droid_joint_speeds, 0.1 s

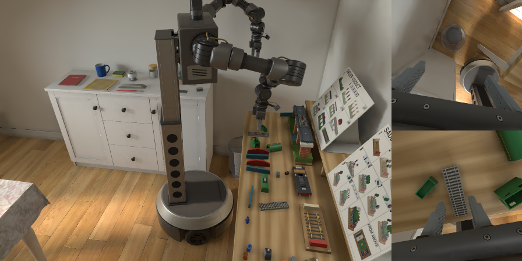R joints 79 16 -119 112 -63 -21 19, 378 -133 862, -1 0 -100, -26 -97 0, 43. L joints -55 131 32 106 -55 13 140, 482 440 1059, 0 0 -100, 0 -100 0, 110. Torso joints 852. Base. Camera -53 -1458 1716, 5 84 -54, 100 -7 -3

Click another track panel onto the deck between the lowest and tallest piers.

[-0.15, 0.00, -0.05, -0.18, 0.10, -0.08, -0.18, 0.61, 0.00, 0.01, 0.00, 0.00, 0.00, 0.00, 0.01, 0.00, 0.000, 0.000, 0.000, 0.00]
